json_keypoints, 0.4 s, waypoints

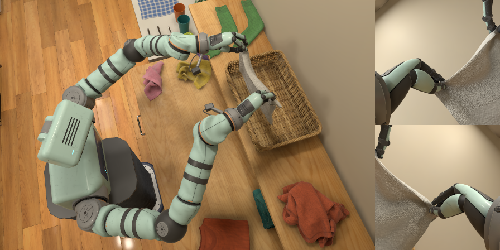R 681 -94 1437, 81 17 -56, 55 12 83, 2, tips 14 32 104, 19 47 106, 4 47 107. L 681 93 1437, 80 -18 -57, -56 12 -82, 0, tips 13 -30 105, 18 -42 106, 3 -41 106. Base. Camera 381 -383 2130, 8 37 -93, 96 -28 -4
{"right": {"points": [584.5, -115.2, 1505.0, 675.3, -95.8, 1428.2, 687.6, -93.2, 1446.6], "thumb": [14.3, 32.1, 104.4], "index": [19.1, 46.6, 106.5], "middle": [3.7, 47.4, 107.4]}, "left": {"points": [584.6, 114.0, 1504.5, 675.6, 94.0, 1428.3, 686.7, 91.7, 1444.7], "thumb": [12.8, -30.2, 104.8], "index": [18.3, -42.3, 105.6], "middle": [3.2, -41.3, 105.6]}, "base": [0.0, 0.0, 0.000]}

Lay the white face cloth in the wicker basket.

{"right": {"points": [668.5, -115.1, 1479.9, 756.3, -96.3, 1399.7, 768.0, -93.7, 1415.7], "thumb": [15.5, 55.3, 93.8], "index": [16.0, 27.7, 97.5], "middle": [4.0, 35.4, 100.7]}, "left": {"points": [667.8, 112.3, 1479.7, 755.9, 93.8, 1399.7, 767.7, 91.4, 1415.7], "thumb": [15.8, -56.2, 93.4], "index": [15.3, -22.9, 96.4], "middle": [3.8, -32.1, 100.5]}, "base": [0.0, 0.1, 0.000]}
